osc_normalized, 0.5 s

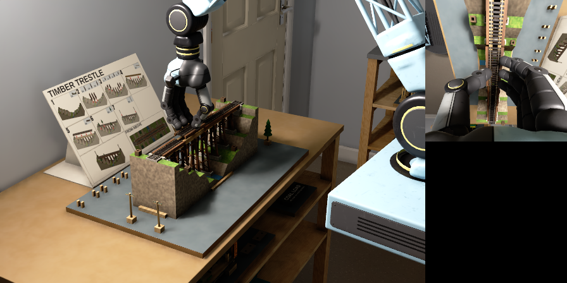R 697 21 206, 0 0 -100, 99 13 0, 13, tips 0 -21 176, 30 15 178, 0 15 178, -30 15 178. Base. Camera -278 1166 834, 56 -72 -42, -79 -61 -1

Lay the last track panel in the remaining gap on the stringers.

[0.005, 0.005, -0.033, 0.000, 0.000, 0.000, 1.00, 0.000, 0.000, 0.000, 0.000, 0.000, 0.000, 0.000, 0.000, 0.000, 0.000, 0.000, 0.000, 0.000, 0.000, 0.000]
